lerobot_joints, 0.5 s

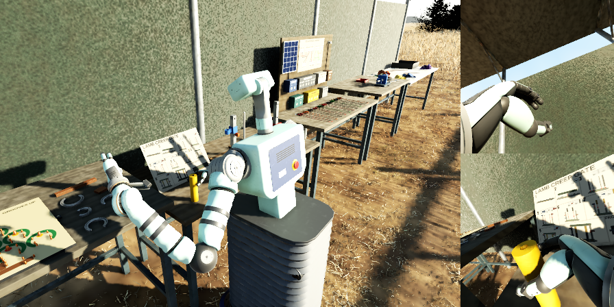R joints 40 36 -55 105 13 -28 122, 489 35 114, 3 91 -42, 100 -4 0, 62, tips 12 2 105, 20 77 106, 6 76 105. L joints -17 42 64 120 136 -37 -18, 351 511 454, 89 -39 -22, -33 -24 -91, 33, tips 13 -17 104, 20 -62 105, 6 -62 105. Torso joints 201. Base. Camera -553 904 883, 61 -68 -41, -75 -66 -2
{"right_j1.pos": 39.7, "right_j2.pos": 36.3, "right_j3.pos": -55.4, "right_j4.pos": 104.7, "right_j5.pos": 13.5, "right_j6.pos": -28.2, "right_j7.pos": 122.1, "right_grip.pos": 77, "right_thumb_x.pos": 12.4, "right_thumb_y.pos": 2.1, "right_thumb_z.pos": 104.9, "right_index_x.pos": 20.4, "right_index_y.pos": 76.9, "right_index_z.pos": 105.6, "right_middle_x.pos": 5.9, "right_middle_y.pos": 76.1, "right_middle_z.pos": 105.2, "left_j1.pos": -16.7, "left_j2.pos": 42.4, "left_j3.pos": 63.7, "left_j4.pos": 120.0, "left_j5.pos": 136.4, "left_j6.pos": -37.3, "left_j7.pos": -17.8, "left_grip.pos": 40, "left_thumb_x.pos": 12.7, "left_thumb_y.pos": -16.8, "left_thumb_z.pos": 104.5, "left_index_x.pos": 20.3, "left_index_y.pos": -61.9, "left_index_z.pos": 105.3, "left_middle_x.pos": 5.8, "left_middle_y.pos": -62.1, "left_middle_z.pos": 105.3, "t1.pos": 201.3, "forward.pos": 0.0, "left.pos": 0.0, "turn_left.pos": 0.0}

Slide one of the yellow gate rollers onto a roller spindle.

{"right_j1.pos": 39.7, "right_j2.pos": 36.1, "right_j3.pos": -55.4, "right_j4.pos": 104.7, "right_j5.pos": 13.4, "right_j6.pos": -28.3, "right_j7.pos": 122.0, "right_grip.pos": 67, "right_thumb_x.pos": 12.4, "right_thumb_y.pos": 5.1, "right_thumb_z.pos": 104.9, "right_index_x.pos": 20.4, "right_index_y.pos": 72.0, "right_index_z.pos": 105.6, "right_middle_x.pos": 5.8, "right_middle_y.pos": 69.9, "right_middle_z.pos": 105.2, "left_j1.pos": -16.7, "left_j2.pos": 42.4, "left_j3.pos": 63.7, "left_j4.pos": 120.0, "left_j5.pos": 136.4, "left_j6.pos": -37.3, "left_j7.pos": -17.8, "left_grip.pos": 41, "left_thumb_x.pos": 12.7, "left_thumb_y.pos": -16.9, "left_thumb_z.pos": 104.5, "left_index_x.pos": 20.3, "left_index_y.pos": -61.2, "left_index_z.pos": 105.3, "left_middle_x.pos": 5.8, "left_middle_y.pos": -62.1, "left_middle_z.pos": 105.3, "t1.pos": 201.3, "forward.pos": 0.0, "left.pos": -0.1, "turn_left.pos": 0.0}
